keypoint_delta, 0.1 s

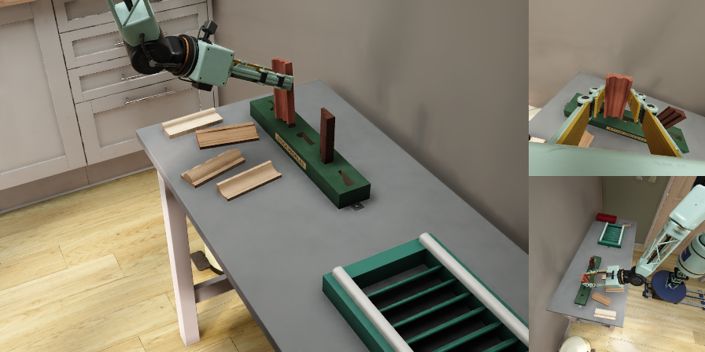R 10 795 1432, 78 46 42, 55 -18 -82, 55. Camera 968, -1 60 80, 100 2 0

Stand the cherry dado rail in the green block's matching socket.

R505506506517482492494506504
